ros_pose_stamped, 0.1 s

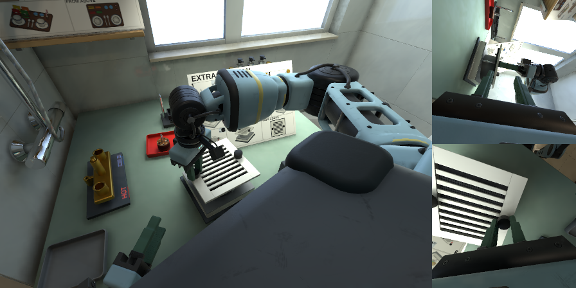R 396 -221 127, 0 0 -100, -37 93 0, 26. L 319 -69 126, 58 -81 1, -1 1 100, 45. Base. Head -39 43. Camera 92 -52 557, 57 -46 -69, -63 -78 0
right_pose: {position: {x: 0.3955, y: -0.2213, z: 0.1273}, orientation: {x: 0.189, y: -0.982, z: 0.001, w: 0.000}}
right_gripper: {position: 0.0256}
left_pose: {position: {x: 0.3191, y: -0.0689, z: 0.1258}, orientation: {x: 0.669, y: 0.214, z: 0.221, w: 0.676}}
left_gripper: {position: 0.0446}
base: {forward: 0.0000, left: 0.0000, turn_left: 0.000}
head: {pan: -0.678, tilt: 0.757}

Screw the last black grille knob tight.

right_pose: {position: {x: 0.3962, y: -0.2205, z: 0.1283}, orientation: {x: -0.050, y: -0.999, z: 0.001, w: 0.000}}
right_gripper: {position: 0.0000}
left_pose: {position: {x: 0.3193, y: -0.0687, z: 0.1259}, orientation: {x: 0.669, y: 0.214, z: 0.221, w: 0.677}}
base: {forward: -0.0001, left: 0.0001, turn_left: 0.000}
